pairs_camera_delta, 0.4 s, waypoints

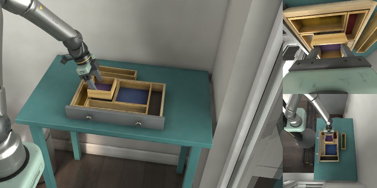R -185 -40 1274, 35 75 56, 13 -63 77, 73. Camera 884, 4 -77 -64

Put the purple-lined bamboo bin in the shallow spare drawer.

position x=+0 y=+4 z=+4 grip=+7
